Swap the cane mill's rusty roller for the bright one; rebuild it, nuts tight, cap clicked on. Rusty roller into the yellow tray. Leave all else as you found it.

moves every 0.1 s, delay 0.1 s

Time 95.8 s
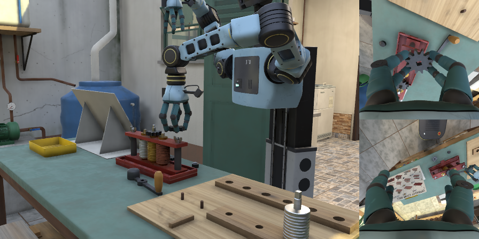C509 R496457616500600500532500405112t519434631i519566631m481566631r481434631e538438669 L501545507499600501455501411036t519525630i519474630m481474631r481526630e566470475

L531528447499468499500e540533475
L529536451499469499500e536535480
L526542455499470500500e530531486
L522550463499473500500e523531490
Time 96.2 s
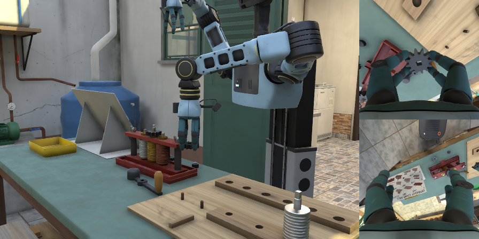C509 R496457616500600500531500405112t519434631i519566631m481566631r481434631e538438669 L512556489500600501492501400036t519525630i519474630m481474631r481526630e581482465

L518554471499476500500
L512553482500482499500
L507547491499488500500
L503537497499494500500
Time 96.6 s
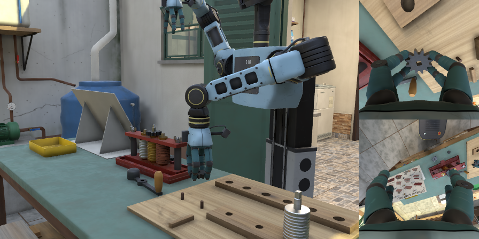C509 R496457615500600500531500405112t519434631i519566631m481566631r481434631e538438669 L517574479500600501519501402036t519525630i519474630m481474631r481526630e587492462

L502527500e494512500
L501515501e497510500
hold
hold
